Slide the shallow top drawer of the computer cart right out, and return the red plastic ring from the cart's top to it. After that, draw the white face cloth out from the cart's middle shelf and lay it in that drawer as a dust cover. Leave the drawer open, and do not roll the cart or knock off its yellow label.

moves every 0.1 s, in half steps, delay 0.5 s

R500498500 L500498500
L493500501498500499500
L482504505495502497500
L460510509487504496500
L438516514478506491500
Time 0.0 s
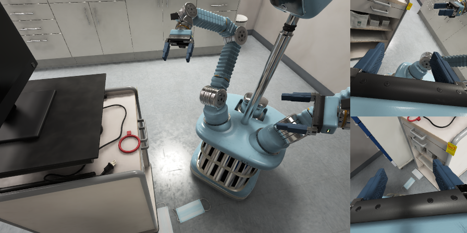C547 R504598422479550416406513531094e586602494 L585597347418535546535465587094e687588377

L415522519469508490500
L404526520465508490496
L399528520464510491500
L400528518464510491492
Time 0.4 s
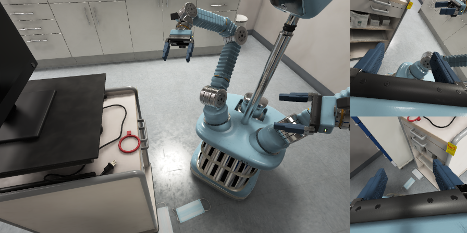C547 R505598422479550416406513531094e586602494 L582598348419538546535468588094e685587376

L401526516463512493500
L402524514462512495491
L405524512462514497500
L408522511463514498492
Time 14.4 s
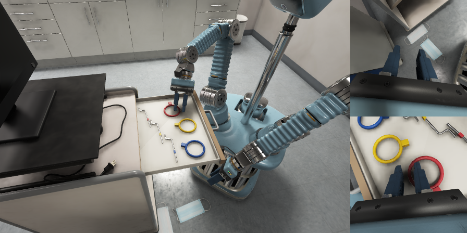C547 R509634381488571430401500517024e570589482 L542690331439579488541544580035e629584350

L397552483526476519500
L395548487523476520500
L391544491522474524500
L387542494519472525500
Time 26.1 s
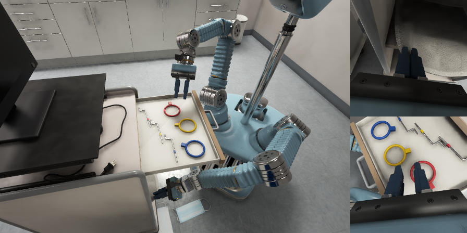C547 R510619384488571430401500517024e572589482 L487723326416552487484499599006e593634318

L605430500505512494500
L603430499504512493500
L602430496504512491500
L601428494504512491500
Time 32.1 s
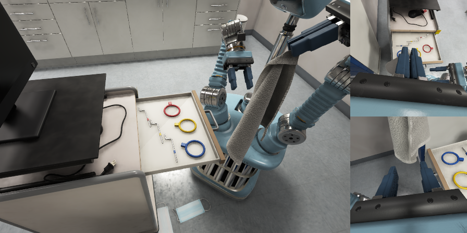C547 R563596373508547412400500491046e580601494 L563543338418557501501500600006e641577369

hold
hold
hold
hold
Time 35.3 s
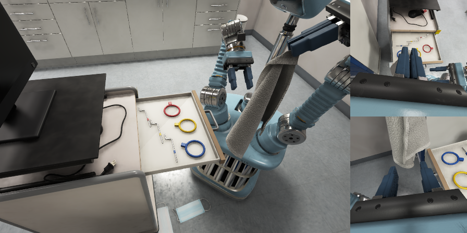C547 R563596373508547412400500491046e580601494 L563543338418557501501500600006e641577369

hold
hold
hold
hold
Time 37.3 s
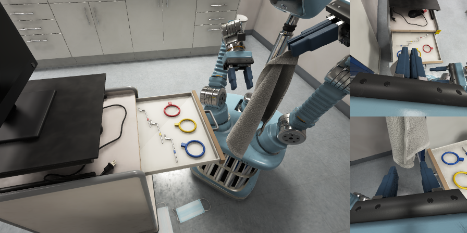C547 R563596373508547412400500491046e580601494 L563543338418557501501500600006e641577369

hold
hold
hold
hold
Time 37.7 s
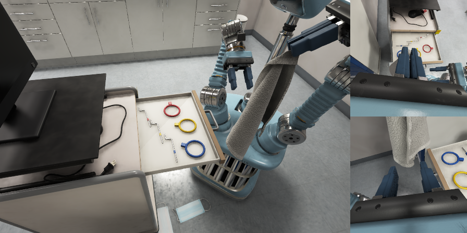C547 R563596373508547412400500491046e580601494 L563543338418557501501500600006e641577369

hold
hold
hold
hold
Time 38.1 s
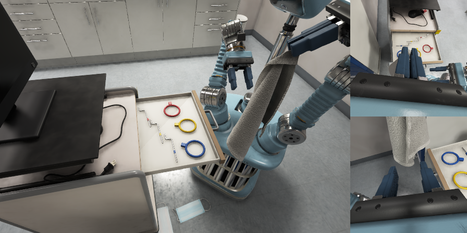C547 R563596373508547412400500491046e580601494 L563543338418557501501500600006e641577369

hold
hold
hold
hold
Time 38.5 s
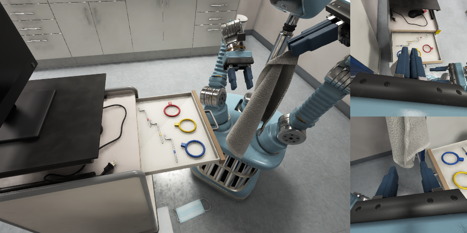C547 R563596373508547412400500491046e580601494 L563543338418557501501500600006e641577369

hold
hold
hold
hold
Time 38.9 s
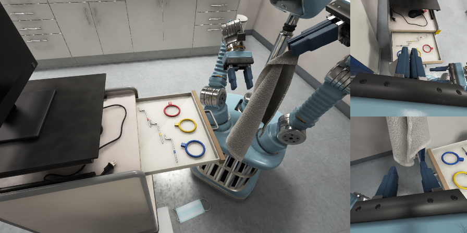C547 R563596373508547412400500491046e580601494 L563543338418557501501500600006e641577369

hold
hold
hold
hold
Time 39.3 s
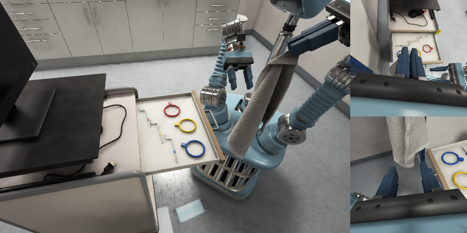C547 R563596373508547412400500491046e580601494 L563543338418557501501500600006e641577369

hold
hold
hold
hold
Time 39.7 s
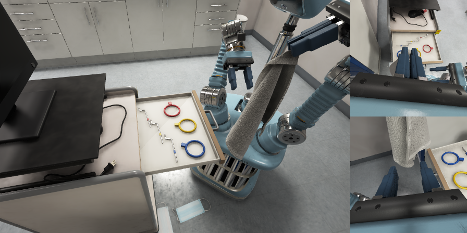C547 R563596373508547412400500491046e580601494 L563543338418557501501500600006e641577369

hold
hold
hold
hold
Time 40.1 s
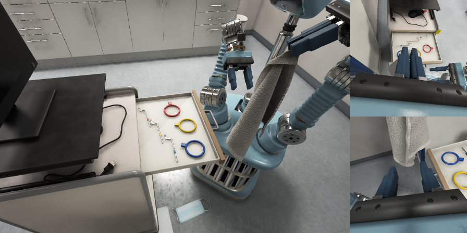C547 R563596373508547412400500491046e580601494 L563543338418557501501500600006e641577369

hold
hold
hold
hold
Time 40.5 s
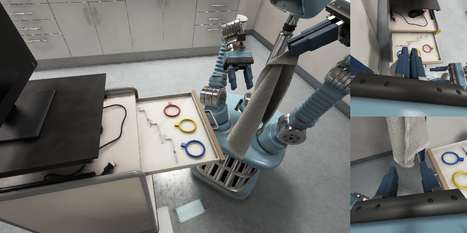C547 R563596373508547412400500491046e580601494 L563543338418557501501500600006e641577369

hold
hold
hold
hold
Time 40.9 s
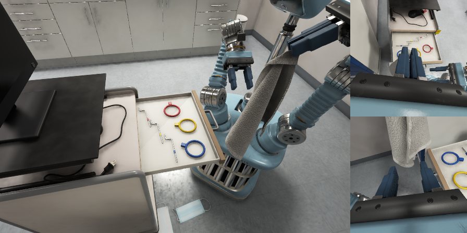C547 R563596373508547412400500491046e580601494 L563543338418557501501500600006e641577369

hold
hold
hold
hold
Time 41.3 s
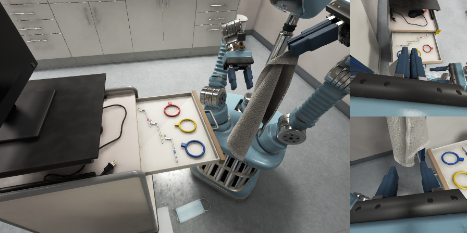C547 R563596373508547412400500491046e580601494 L563543338418557501501500600006e641577369

hold
hold
hold
hold
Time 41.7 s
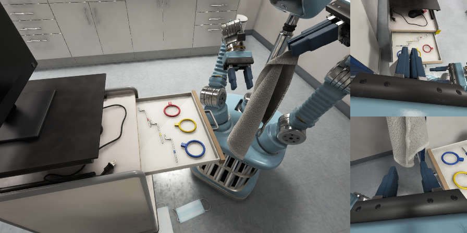C547 R563596373508547412400500491046e580601494 L563543338418557501501500600006e641577369

hold
hold
hold
hold
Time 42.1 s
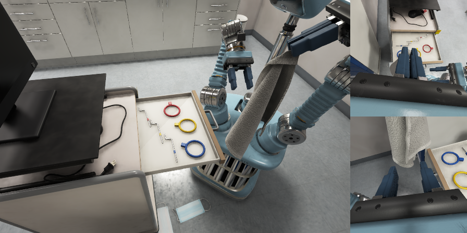C547 R563596373508547412400500491046e580601494 L563543338418557501501500600006e641577369

hold
hold
hold
hold
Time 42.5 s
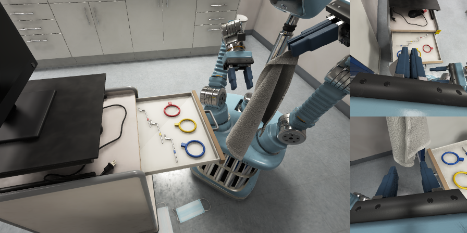C547 R563596373508547412400500491046e580601494 L563543338418557501501500600006e641577369

hold
hold
hold
hold
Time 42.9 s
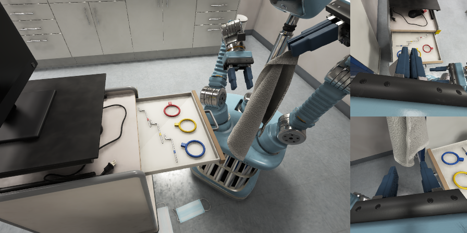C547 R563596373508547412400500491046e580601494 L563543338418557501501500600006e641577369

hold
hold
hold
hold
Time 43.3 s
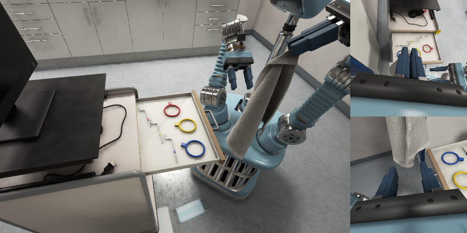C547 R563596373508547412400500491046e580601494 L563543338418557501501500600006e641577369

hold
hold
hold
hold
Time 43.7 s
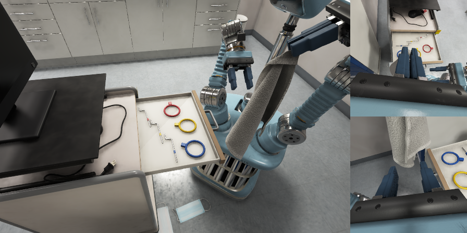C547 R563596373508547412400500491046e580601494 L563543338418557501501500600006e641577369

hold
hold
R506502487
R512508470
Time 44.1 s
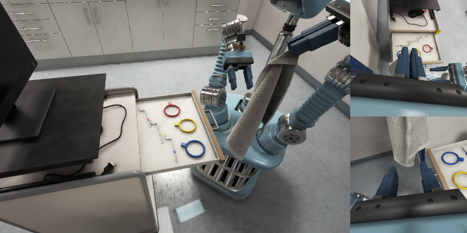C547 R563596373508547412400500491046e580601494 L563543338418557501501500600006e641577369

R517518452
R517524442
R515528438
R510526443
R505520458
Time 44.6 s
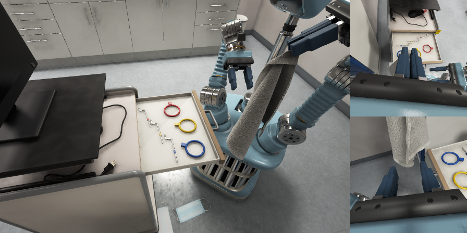C547 R563597372508547412400500491046e580599493 L563543339418557501501500600006e641577369

R504512473
R502506487
hold
hold
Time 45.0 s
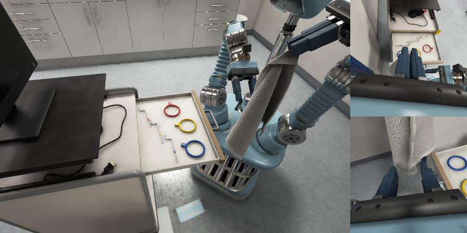C547 R566601361508547412400500491046e579595488 L563543338418557501501500600006e641577369

R501496503500500500460
R502496501500500500460
R502496501500500500463
R500498500
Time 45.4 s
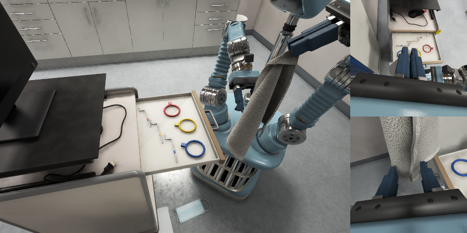C547 R567605355508547412400500491046e577591483 L563543338418557501501500600006e641577369

hold
hold
hold
hold
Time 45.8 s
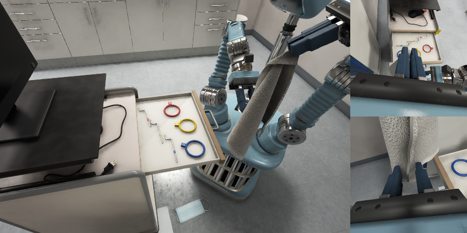C547 R567605355508547412400500491022e577591484 L563543338418557501501500600006e641577369

hold
hold
R499498502
hold
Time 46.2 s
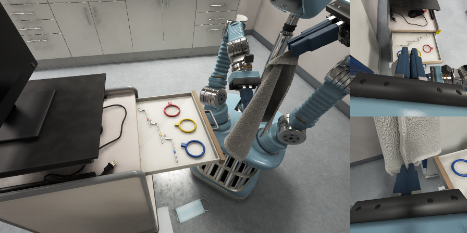C547 R567605355508547412400500491003e577591483 L563543338418557501501500600006e641577369

hold
R500498500
hold
hold
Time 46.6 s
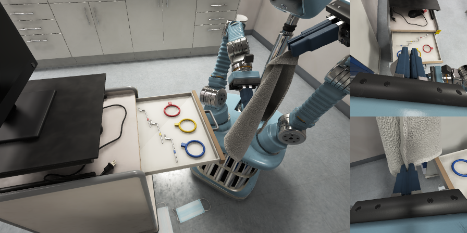C547 R567605355508547412400500491003e577591483 L563543338418557501501500600006e641577369

hold
hold
hold
hold
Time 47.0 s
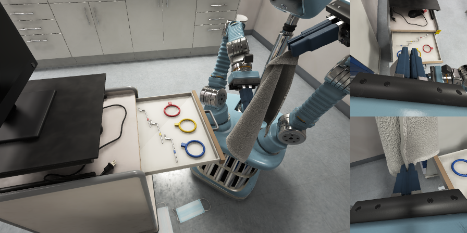C547 R566605355508547412400500491003e577591483 L563543338418557501501500600006e641577369

hold
hold
hold
hold
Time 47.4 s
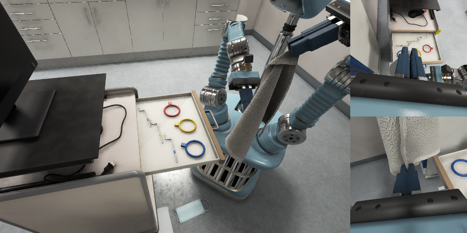C547 R566605355508547412400500491003e577591483 L563543338418557501501500600006e641577369

hold
R498492508 L499496502
R494484517502500501500 L497496501
R486470529504502502500 L493498501
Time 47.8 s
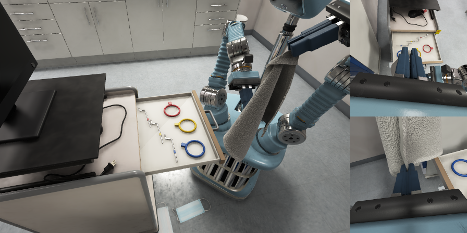C547 R566605355508547412400500491003e577591483 L563543338418557501501500600006e641577369

R479458539506504501500 L488498501499500502500
R470444552507506499500 L482498500
R460432563509506500500 L478500500500500504500
R452424570509508500500 L470502501
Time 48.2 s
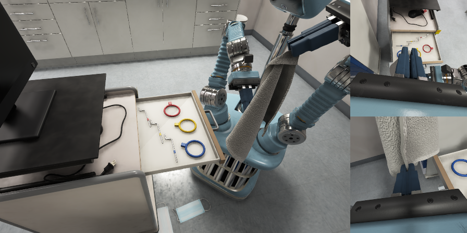C547 R566605355508547412400500491003e577591484 L563543338418557501501500600006e640577369

R446422569510508503500 L465502503499502502500
R441420567511508501500e485488490 L460504500499502502500
R438418563509506500500 L456506499
R437420556509506500500 L455508500500500504500
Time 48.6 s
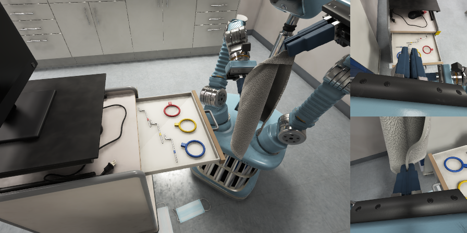C547 R562597362506550414400500493003e580594486 L560543338417556501501500600006e639577369

R434420552509508500500 L451512500
R433424545509508500500 L448516501
R431428540509506500500 L446518500499502502500
R433436532508506502500 L449518500
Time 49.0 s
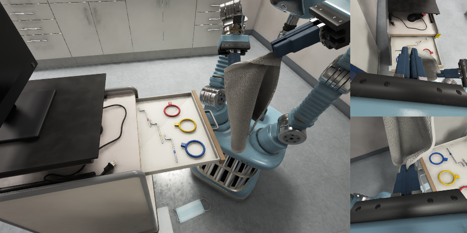C547 R552582376502555417400500497003e580593485 L554544339416555502502500600006e636577369

R441444525506506501500 L453518500501502503500
R451456518504506500500 L460516500501500503500
R463468513504504500500 L470512501
R473478509 L481508502499500502500
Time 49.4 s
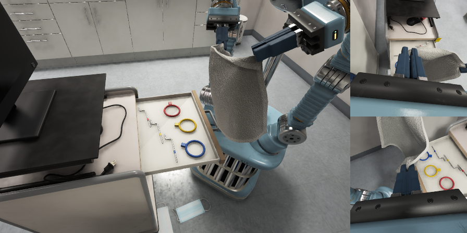C547 R540567387499560420400500502003e573588480 L544547339416554502502500600006e632577370

R484486506 L489504499
R495492502
hold
hold
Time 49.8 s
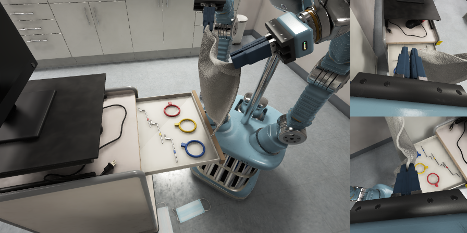C547 R528556393496564423400500505003e564583471 L534551339415552503504500600006e627578371

R504496502500502500500
hold
hold
hold
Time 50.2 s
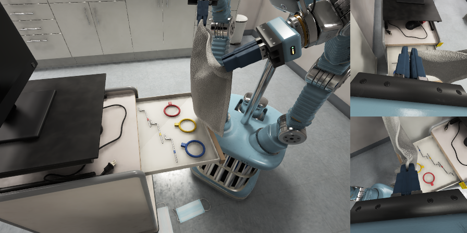C547 R524554394495565424400500506003e560581468 L531553339415552503504500600006e626578372

hold
L504498502
hold
L504498502
